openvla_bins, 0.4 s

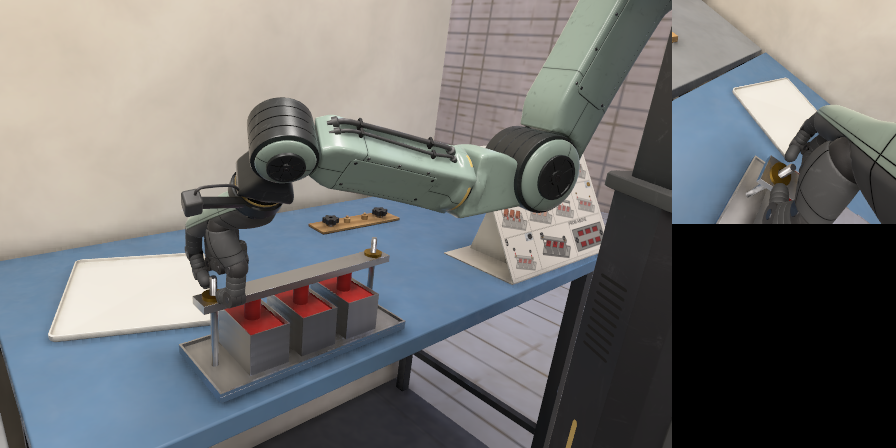R -162 96 677, -6 94 33, -62 -30 73, 19, tips 22 29 129, 23 82 130, 8 53 82, -13 49 74. Base. Camera 448, 6 -94 -33

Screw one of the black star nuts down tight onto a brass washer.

128 120 125 128 128 128 43 128 128 128 128 128 128 128 128 133 128 127 130 128 128 128
